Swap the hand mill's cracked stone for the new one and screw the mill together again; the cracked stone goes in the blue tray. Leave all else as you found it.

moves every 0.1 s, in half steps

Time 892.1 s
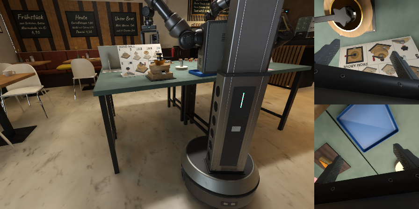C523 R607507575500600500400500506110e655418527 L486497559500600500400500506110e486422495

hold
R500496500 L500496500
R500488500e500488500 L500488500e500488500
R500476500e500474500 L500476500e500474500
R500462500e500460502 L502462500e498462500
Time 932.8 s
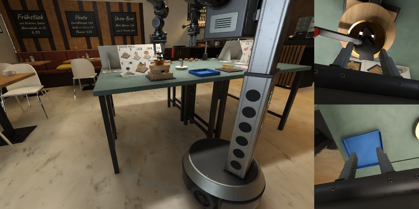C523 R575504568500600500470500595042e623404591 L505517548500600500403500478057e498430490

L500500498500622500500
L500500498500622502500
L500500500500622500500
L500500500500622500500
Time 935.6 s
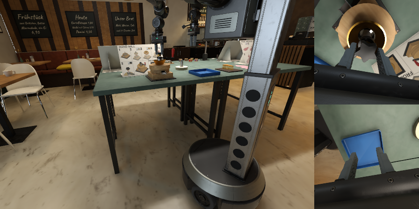C523 R575504568500600500470500595042e624404591 L505517548500600500415500553045e498430489

L498498500500384500500e500500500
L498498500500384500500e500498500
L498498500500384500500e500500500
L498498500500384500500e500500500
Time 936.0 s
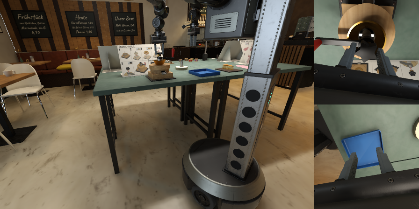C523 R575504568500600500470500595042e623404591 L505517548500600500403500478045e498429489

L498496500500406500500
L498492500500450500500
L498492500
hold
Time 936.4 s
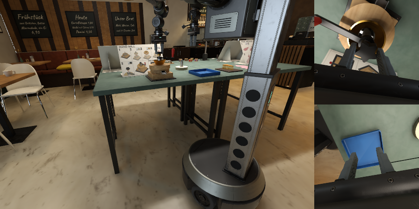C523 R575504568500600500470500595042e623404591 L505516548500600500415500448045e498430489

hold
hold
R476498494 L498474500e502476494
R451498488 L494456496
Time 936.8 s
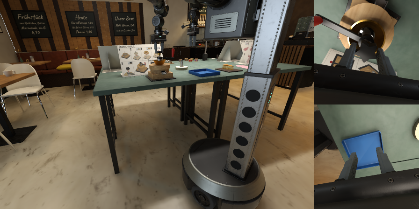C523 R572504567500600500470500595042e622404590 L504513548500600500415500448045e498429489

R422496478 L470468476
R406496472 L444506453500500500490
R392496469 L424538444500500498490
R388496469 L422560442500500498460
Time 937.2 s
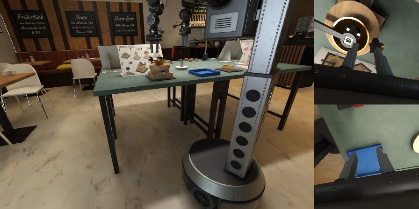C523 R554503562500600500470500595042e607404584 L494515540500600500415500448036e491427482

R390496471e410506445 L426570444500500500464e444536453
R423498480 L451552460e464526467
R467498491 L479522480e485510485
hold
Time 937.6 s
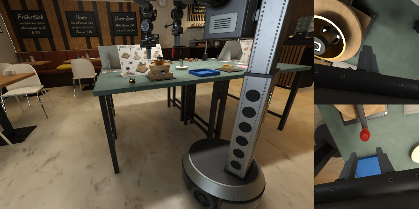C523 R540503558500600500470500595042e594405576 L485524532500600500415500448000e483432475

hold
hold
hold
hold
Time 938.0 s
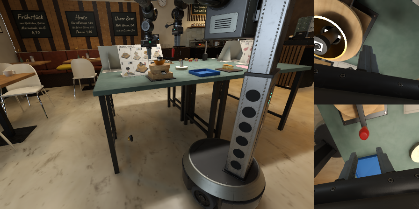C523 R541503558500600500470500595042e594405577 L485524533500600500415500448000e483432475

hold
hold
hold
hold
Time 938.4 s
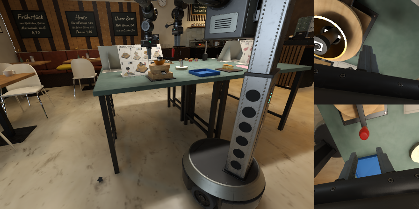C523 R541503559500600500470500595042e594405577 L485524533500600500415500448000e483432475

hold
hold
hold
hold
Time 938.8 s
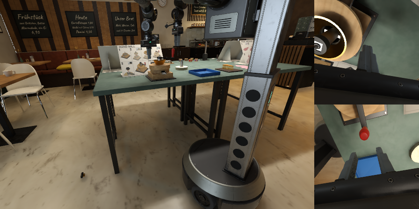C523 R541503558500600500470500595042e594405577 L485524533500600500415500448000e483432475

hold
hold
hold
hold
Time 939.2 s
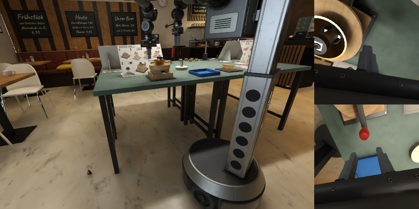C523 R541503558500600500470500595042e594405577 L485524533500600500415500448000e483432475

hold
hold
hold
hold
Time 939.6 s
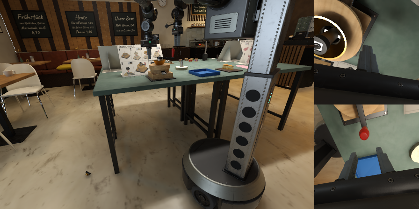C523 R541503559500600500470500595042e594405577 L485524533500600500415500448000e483432475

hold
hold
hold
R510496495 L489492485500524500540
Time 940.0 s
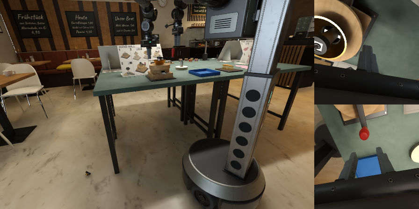C523 R541503558500600500470500595042e594405577 L485524533500600500414500449000e483432475

R523494488 L476482470500552500540
R533490483 L462472451500582500540
R538490481 L455464440500602500540e476448444
R544486477 L449462434500614500540e479440438
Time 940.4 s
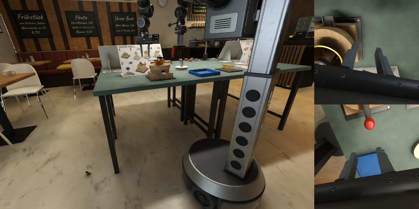C523 R547501555500600500470500595042e598404578 L478518523500600500400500504045e479426467

R548486476 L449460434500618500500e481446438
R548486478 L447460432500618500500e477462434
R542490481 L449460434500616500500e473478432
R533490483 L445462431500618500500e475482432
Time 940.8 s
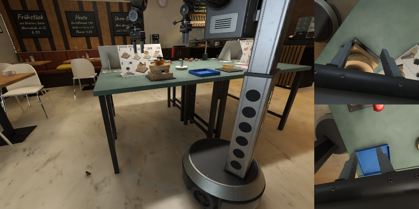C523 R556499551499600500470499595042e604401580 L468510510500600501433500574064e475417454

R525492484 L447462434500618500500e479484434
R517496491 L447462434500618502500
L449462434500618502500e489478439
L449462434500616502500e493476441
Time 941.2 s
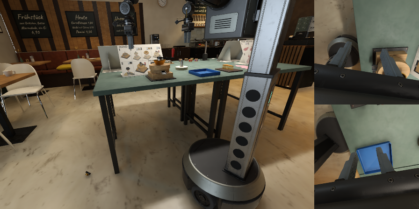C523 R559498550500600500470500595042e606399580 L458503496500600501507499600064e472413441

L447462434498616500500e496478444
L447462436498616500500e496482446
L451462438500612500500
L458468447500596500500
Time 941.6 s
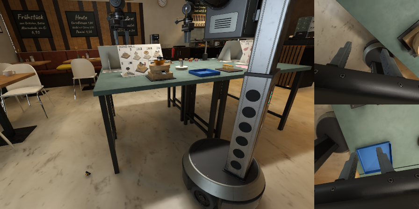C523 R559498550500600500470500595042e606399580 L448495484501600500574499567064e471409430

L469476459500572500500
L484486479500542502500
hold
hold
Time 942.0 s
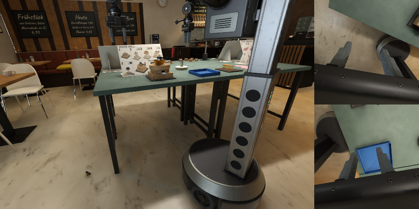C523 R559498550500600500470500595042e606399580 L445493480500600500589500546064e472407426

L500500500
hold
hold
hold
B500500497
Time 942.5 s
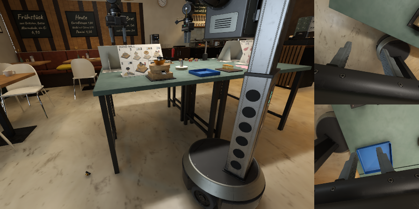C523 R559498550500600500470500595042e606399580 L445493480500600500589500546064e472407426

B500500491
B500500484
R502500500 B500500478
L502500502 B500500472
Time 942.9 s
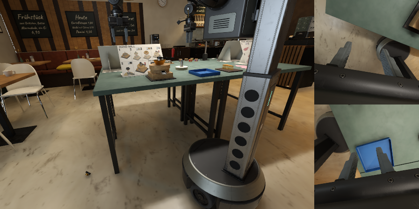C523 R564498552500600500475500597042e611399580 L446493488500600500591500542064e471407431

L502500502 B500500466
R502500500 B500500460
L502500502 B500500455
B500500449
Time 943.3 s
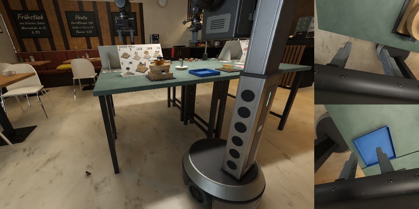C523 R577498558500600500487500599042e626399580 L452493509500600500595500530064e469407448

R502500502 L502498502 B500500444
B500500439
B500500436
R502500500 L502500500 B500500431
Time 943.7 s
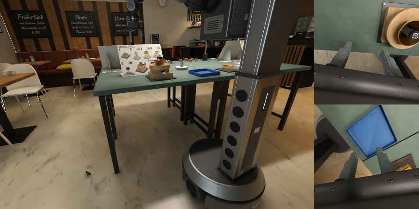C523 R597498563500600500506500600042e648399576 L465493538500600500599500512064e471407474

B500500427
B500500424
B500500422
R502500498 L502498500500502500500 B500500418
